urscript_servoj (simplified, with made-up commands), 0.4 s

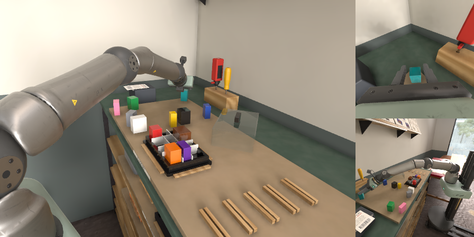R joints -27 73 -14 36 58 16 -49, 875 381 90, 74 45 -50, 52 -86 0, 45. Torso joints 510. Base. Camera 37 -386 401, 66 64 -39, 70 -71 1
servoj([-0.4693, 1.2813, -0.2359, 0.6370, 1.0072, 0.2777, -0.8581])
rq_move(150)
set_torso([0.510])
set_base([0.000, 0.000, 0.0000])

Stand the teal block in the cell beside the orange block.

servoj([-0.4598, 1.3143, -0.2071, 0.6218, 1.0099, 0.2586, -0.8897])
rq_move(243)
set_base([0.000, 0.000, -0.0002])
